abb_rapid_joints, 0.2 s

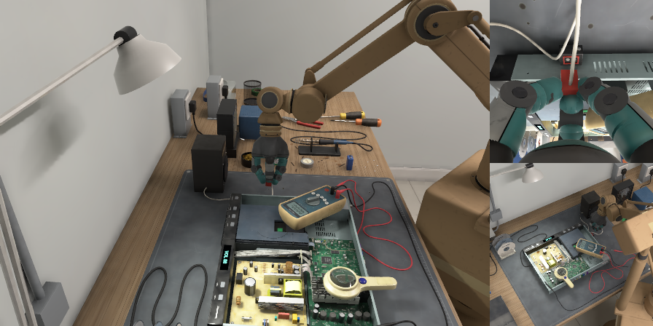R joints -37 51 132 20 94 -158, 485 428 874, -25 23 -94, -94 -28 18, 4, tips 0 -19 119, 13 8 121, -2 1 113. Torso joints 78. Camera -170 1083 1471, 65 -56 -51, -65 -76 0
MoveAbsJ [-36.5,51.1,131.6,19.6,93.8,-157.9], vmax, fine, tool0;
g_MoveTo 4.1;
Set_thumb [0.0,-19.2,118.7];
Set_index [13.3,7.7,120.9];
Set_middle [-2.4,1.4,112.5];
Set_torso [77.5];

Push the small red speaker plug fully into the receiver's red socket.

MoveAbsJ [-36.5,51.8,131.7,19.7,94.5,-158.1], vmax, fine, tool0;
g_MoveTo 0.0;
Set_thumb [0.0,-4.4,108.5];
Set_index [-8.7,-8.3,96.9];
Set_middle [1.6,-2.6,107.5];
